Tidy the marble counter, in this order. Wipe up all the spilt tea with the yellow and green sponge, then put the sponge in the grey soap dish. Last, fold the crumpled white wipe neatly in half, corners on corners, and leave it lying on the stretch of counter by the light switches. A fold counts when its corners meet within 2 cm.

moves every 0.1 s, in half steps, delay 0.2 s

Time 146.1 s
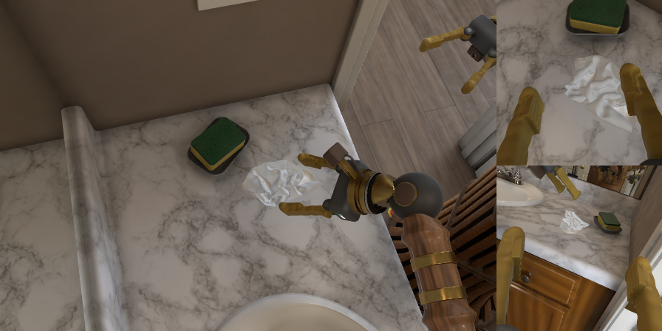C565 R596677386417508445445501584100e675632471 L525685331431564533534490593078e580651237

hold
L509500502
hold
hold
L502498500
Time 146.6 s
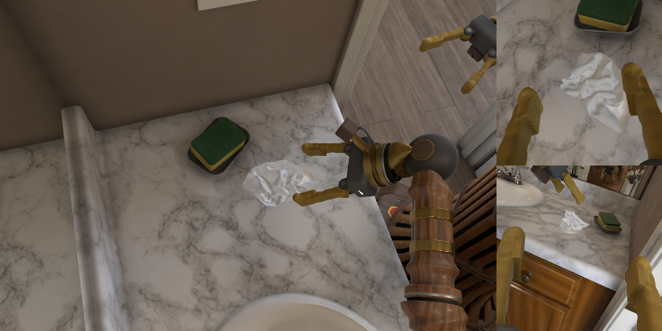C565 R596677386417508445445501584100e675632471 L528684334425564516520500598081e571653249

hold
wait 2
L504500499500504500497
L504502501500512502493
L505504503499522504500
L505506505499534504495
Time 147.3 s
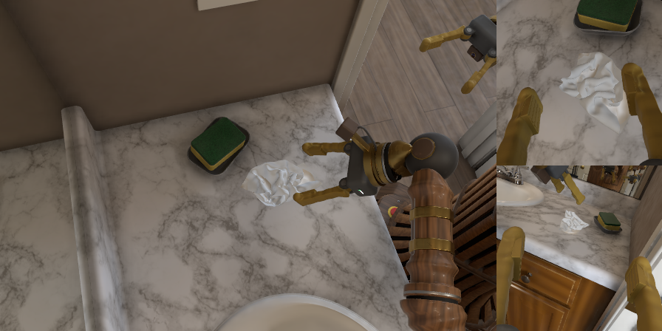C565 R596677386417508445445501584100e675632471 L528684334425564516521500598079e571653249

L505508505499542506500
L505508507499546506495
L505510507499548506500
L505508507499548506495
L507510507499548506500
